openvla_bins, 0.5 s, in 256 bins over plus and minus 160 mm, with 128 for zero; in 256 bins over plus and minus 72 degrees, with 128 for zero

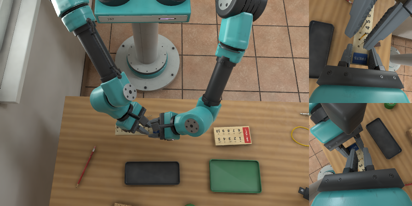R -33 90 822, 61 55 56, -42 83 -37, 18. L -3 99 873, -75 20 63, -1 -96 29, 42. Camera 972, 0 -29 -96

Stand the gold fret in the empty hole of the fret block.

128 128 128 129 127 127 42 128 128 128 128 128 128 86
